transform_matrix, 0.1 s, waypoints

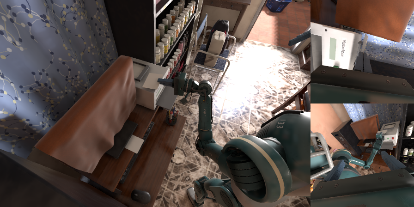R 278 -100 428, 8 92 -37, 96 -17 -22, 110. L 520 318 192, 61 79 -10, 7 7 100, 0. Camera 52 517 719, 55 -20 -81, -35 -94 0
right matrix: 0.265 0.961 0.081 0.278 0.341 -0.172 0.924 -0.100 0.902 -0.218 -0.373 0.428; gripper: 0.110
left matrix: -0.789 0.072 0.610 0.520 0.614 0.066 0.786 0.318 0.016 0.995 -0.096 0.192; gripper: 0.000

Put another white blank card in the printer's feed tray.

right matrix: 0.265 0.961 0.081 0.279 0.341 -0.172 0.924 -0.100 0.902 -0.218 -0.373 0.427
left matrix: -0.754 0.164 0.636 0.552 0.656 0.155 0.738 0.320 0.023 0.974 -0.224 0.214
